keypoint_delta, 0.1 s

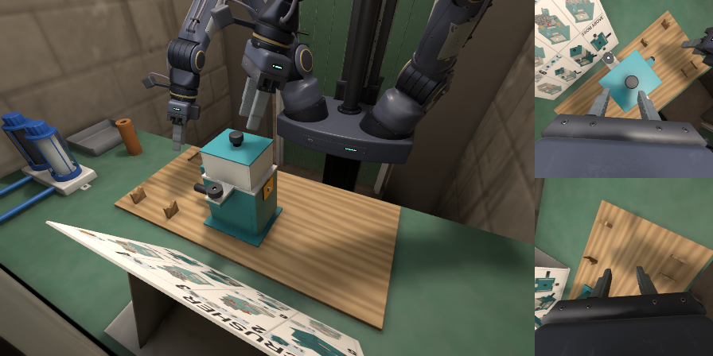R -254 367 609, -25 94 -24, -7 22 97, 44. L -39 214 448, -32 94 -10, -30 0 95, 50. Camera 513, -1 63 77, 100 2 0

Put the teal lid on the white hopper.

R500500500 L519481488500500501500500501
